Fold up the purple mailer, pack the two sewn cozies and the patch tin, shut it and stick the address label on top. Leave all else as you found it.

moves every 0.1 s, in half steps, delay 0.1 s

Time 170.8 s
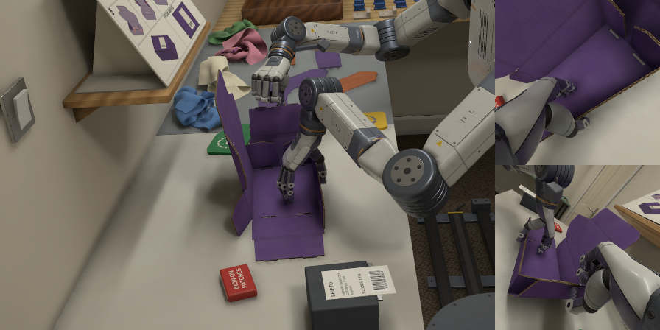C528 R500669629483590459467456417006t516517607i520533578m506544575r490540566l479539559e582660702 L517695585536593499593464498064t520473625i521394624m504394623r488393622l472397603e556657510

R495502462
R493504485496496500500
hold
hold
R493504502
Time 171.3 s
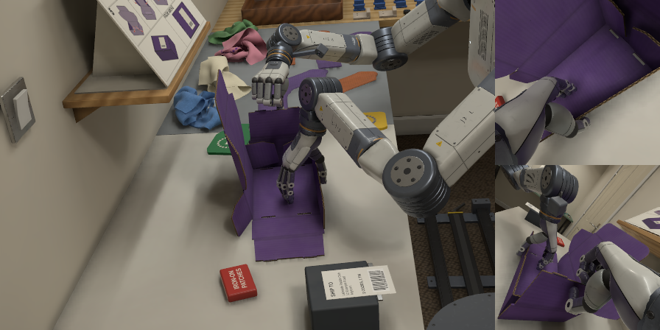C528 R500668622485586452474450418006t516517607i520533578m506544575r490540566l479539559e580663698 L517695585536593499593464498064t520473625i521394624m504394623r488393622l472397603e556657510

hold
R496506505503500499500
R510516525510506497500
R521526551515510493500
R518534571515510493500
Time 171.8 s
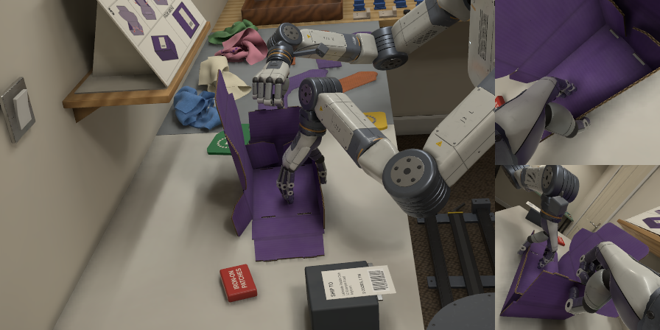C528 R501669624485588454473452417006t516517607i520533578m506544575r490540566l479539559e581662700 L517695585536593499593464497064t520473625i521394624m504394623r488393622l472397603e556657510

R505538579510508495500
R496546578
R495552575
R497548576496494500500
R499538581489488500500
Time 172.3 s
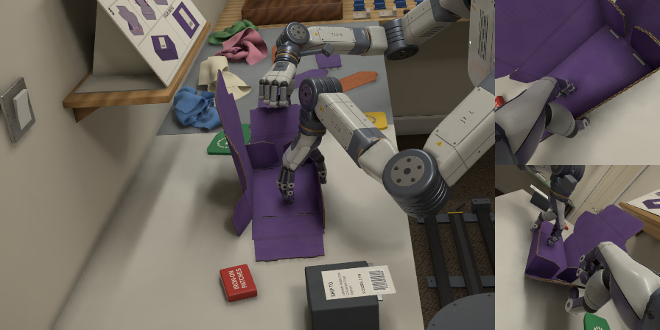C528 R504679644485591462467459415006t516517607i520533578m506544575r490540566l479539559e592660709 L517695585536593499593464498064t520473625i521394624m504394623r488393622l472397603e556657510

R504516585480478501500
R506494586473468505500e486500492
R507482588467462507500e467494485
R508482582467462507500e455488483
R503488555480474503500
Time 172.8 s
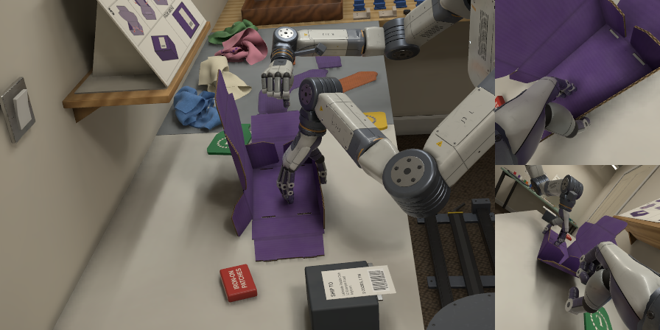C528 R507679662491582444486443419006t516517607i520533578m506544575r490540566l479539559e590660708 L517695585536593499593464498064t520473625i521394624m504394623r488393622l472397603e556657510

hold
hold
hold
R494504500
Rt500500501i500500505
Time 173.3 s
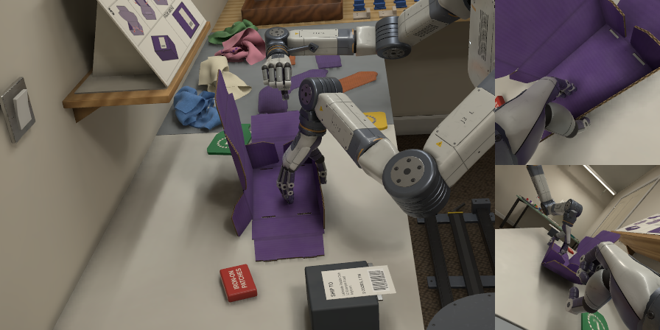C528 R508677669496577436496436424006t516517607i520533578m506544575r490540566l479539559e586658707 L517695585536593499593464498064t520473625i521394624m504394623r488393622l472397603e556657510

Rt502496508i500507525m500501511r500499505l500500501
Rt503486515i501528544m499509531r499502525l501498514
Rt501476516i502565541m498538547r497527550l499510538
Rt499475509i503564522m498559539r496555550l494542547
Rt498485502i500545501m499553519r498564529l491562530
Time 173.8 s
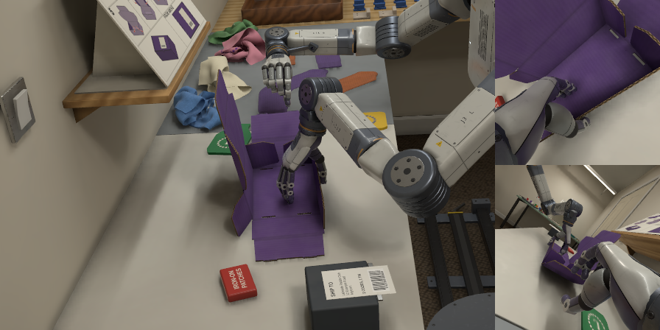C528 R509677669496577436496436423055t518499624i522576628m505563616r488550605l479540586e586658707 L517695585536593499593464498064t520473625i521394624m504394623r488393622l472397603e556657510

Rt498493498i499517496m500527502r500538507l494552507
Rm500511499r501517498l499527495
Rr500507499l501510496
Rr500506499
Rl500504498
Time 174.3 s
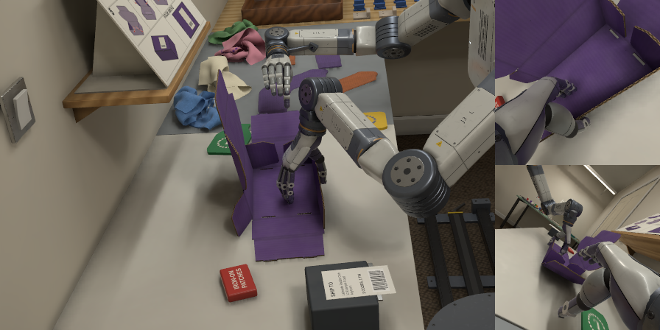C528 R509677669496577436496436423096t515488623i521606624m504606626r487606622l472602603e586658707 L517695585536593499593464498064t520473625i521394624m504394623r488393622l472397603e556657510

hold
hold
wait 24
R470494489500512494500t500517502i500490501m500489500r500489500l500492504
R446482473501526485500t500518502i500488501m500488500r500488500l500491505
R420466457503540475500t500516501i500487500m500489499r500488500
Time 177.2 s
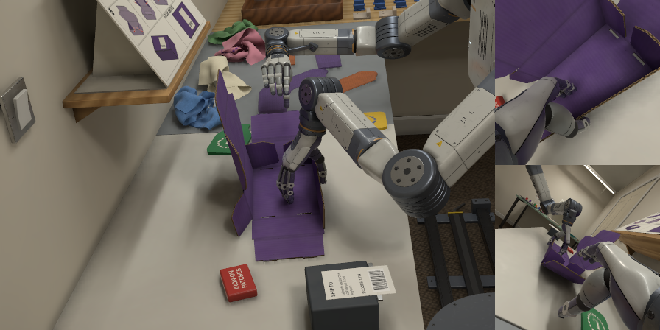C528 R506676668495577436490436424090t515495624i521600626m504601626r487601622l472601604e585658707 L517695585536593499593464498064t520473625i521394624m504394623r488393622l472397603e556657510

R402458448505550470500t500512500i500489500m500489500r500488500l500494503
R389452443506556468500t499505500i500488500m500488500r500488500l500491503
R389452443504556467500t499507500i500494500m500488500r500489500l500489502
R403460451504548472500i500495500m500495500r500495500e458478482
R424470463503538480500t500499500i500499500m500501500r500497500l500495500
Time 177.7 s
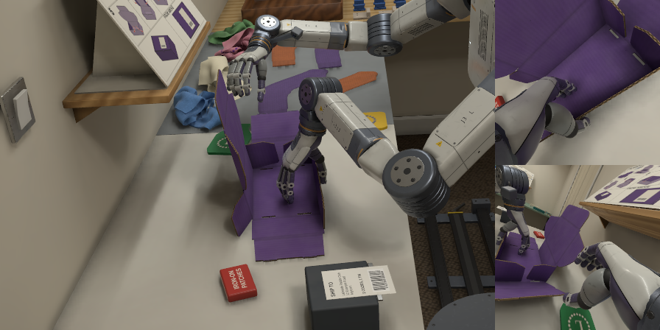C528 R483665655490581443445448435057t515511625i521583625m504583625r487583622l472586609e576653704 L517695585536593499593464498064t520473625i521394624m504394623r488393622l472397603e556657510

R455484479502522488500t501509499i500493500m500498500
R477496493500510496500t500501500i500498500
Rt501513499i500493500m500495500
R493506502t500497500i500501500m500499500
hold
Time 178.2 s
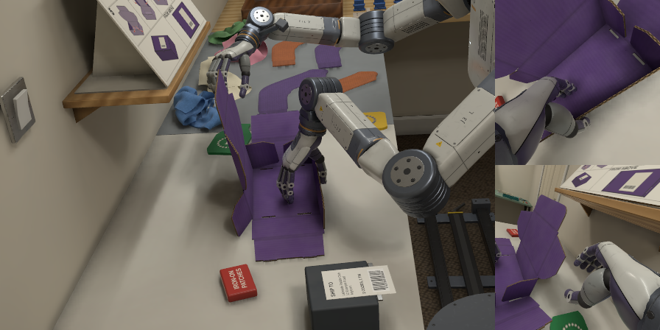C528 R476661651489583445433453443048t515517624i521579625m504581625r487581622l472583609e573651702 L517695585536593499593464498064t520473625i521394624m504394623r488393622l472397603e556657510

R495512485
R495522457i500502500
R509526443
R533516453
R555508474
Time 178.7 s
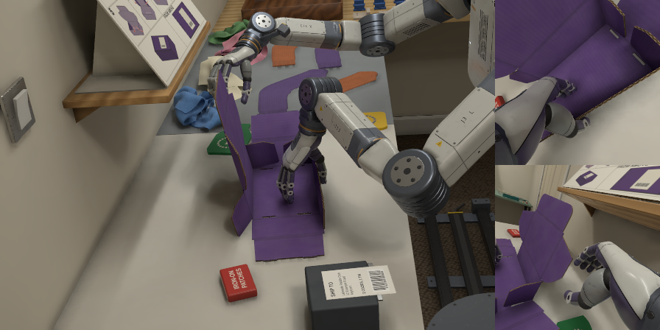C528 R477663644488583445433453443052t515514624i521580625m504581625r487581622l472583609e574653701 L517695585536593499593464498064t520473625i521394624m504394623r488393622l472397603e556657510

R568502489
R556504498
R529504498
R491504501
R460500504
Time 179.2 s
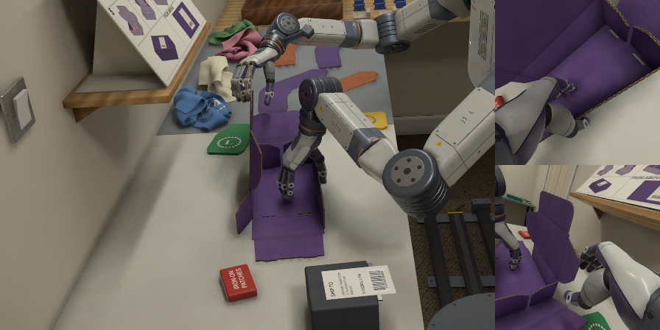C528 R491663641488583445433452443052t515514624i521581625m504581625r487581622l472583609e584655708 L517695585536593499593464498064t520473625i521394624m504394623r488393622l472397603e556657510

R447496516
R452492531
R464488544
R472486551
R479488544
